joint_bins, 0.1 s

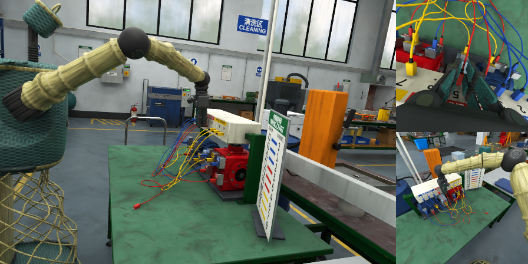R joints 127 24 49 83 -56 -70 41, 866 -116 304, 9 1 -100, -2 100 0, 13. Torso joints 578. Base. Camera 390 -1522 533, 31 93 -18, 95 -29 10

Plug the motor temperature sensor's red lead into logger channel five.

127 127 128 126 128 128 127 0 128 128 128 128
